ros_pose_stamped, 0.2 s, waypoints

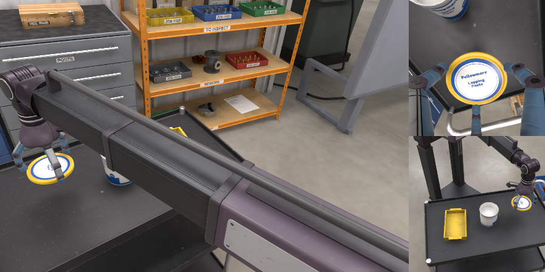R 834 -256 982, 0 0 -100, 0 100 0, 111, tips 0 -65 147, 55 30 146, -55 30 147. Camera 302 198 1561, 19 -77 -61, -95 -29 7
pose: {position: {x: 0.8337, y: -0.2564, z: 0.9816}, orientation: {x: 0.000, y: 1.000, z: 0.000, w: 0.000}}
gripper: {position: 0.1109}
thumb: {thumb_x: 0.0000, thumb_y: -0.0650, thumb_z: 0.1472}
index: {index_x: 0.0552, index_y: 0.0300, index_z: 0.1465}
middle: {middle_x: -0.0549, middle_y: 0.0298, middle_z: 0.1466}

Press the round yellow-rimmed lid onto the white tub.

pose: {position: {x: 0.8271, y: -0.2650, z: 0.9816}, orientation: {x: 0.001, y: 1.000, z: 0.000, w: 0.001}}
gripper: {position: 0.0959}
thumb: {thumb_x: 0.0000, thumb_y: -0.0480, thumb_z: 0.1482}
index: {index_x: 0.0310, index_y: 0.0162, index_z: 0.1455}
middle: {middle_x: -0.0309, middle_y: 0.0148, middle_z: 0.1456}
